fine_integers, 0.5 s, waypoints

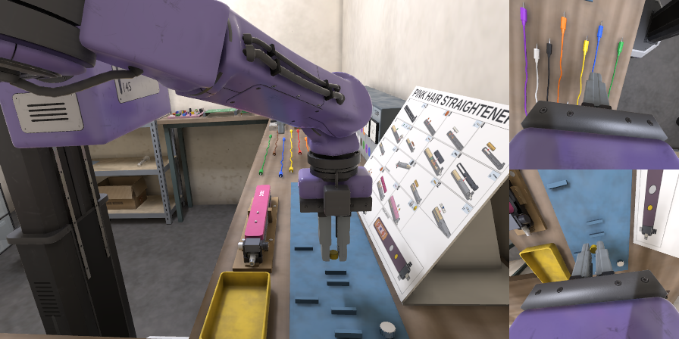R 485 -228 72, 1 0 -100, 100 -2 1, 13. L 403 414 121, -1 -34 -94, -100 2 0, 0. Base. Camera 423 -661 348, -10 94 -32, 99 9 -7
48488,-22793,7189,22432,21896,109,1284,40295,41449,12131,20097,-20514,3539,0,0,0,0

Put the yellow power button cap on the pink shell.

38414,-12571,9536,22474,21942,65,0,40331,41446,12122,20100,-20516,3538,6,4,0,-3
